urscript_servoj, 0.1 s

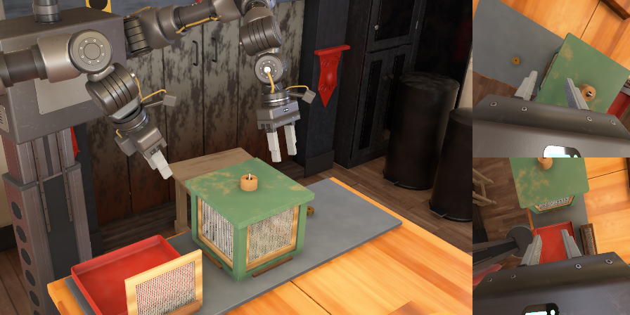R joints 108 27 -91 97 -69 18 -89, 558 -83 1195, 9 41 -91, 97 -22 0, 40. L joints 117 28 -121 90 -60 10 -26, 646 236 1140, 31 -7 -95, 1 -100 8, 55. Torso joints 830. Base. Camera 1292 -702 1714, -58 68 -46, 75 66 2
servoj([1.8823, 0.4674, -1.5883, 1.6991, -1.2041, 0.3174, -1.5615]) # right
rq_move(163) # right
servoj([2.0426, 0.4849, -2.1072, 1.5739, -1.0420, 0.1718, -0.4473]) # left
rq_move(127) # left
set_torso([0.830])
set_base([0.000, 0.000, 0.0000])

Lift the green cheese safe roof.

servoj([1.8832, 0.4664, -1.5882, 1.6976, -1.2047, 0.3180, -1.5616]) # right
servoj([2.0422, 0.4564, -2.0921, 1.6318, -0.9969, 0.1311, -0.5263]) # left
